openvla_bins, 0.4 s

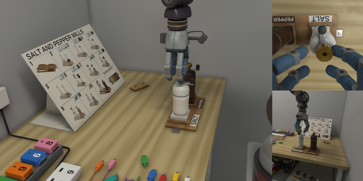R 132 -53 906, 5 90 43, -34 43 -84, 35, tips 19 -22 146, 18 29 148, -18 21 147, -18 -22 146. Base. Camera 1376, -6 -90 -44

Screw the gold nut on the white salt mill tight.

114 136 113 128 128 128 50 128 128 128 128 125 127 128 128 128 128 128 128 128 128 128
